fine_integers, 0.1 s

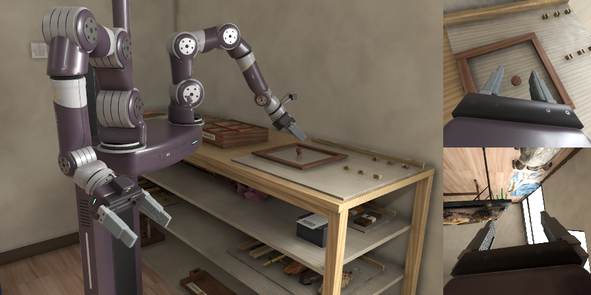R 295 -431 922, 86 -12 -50, 13 99 -2, 94. L 408 493 935, 61 36 -71, 50 -86 0, 54. Base. Camera 705 -1042 1277, -37 90 -25, 92 38 1
29454,-43068,92217,1257,20898,-980,9400,40820,49258,93502,-26391,-7108,-10848,5417,0,0,0

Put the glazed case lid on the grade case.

29451,-43065,92213,1253,20885,-981,9400,40860,49246,92751,-26405,-7102,-10855,5417,1,-7,6
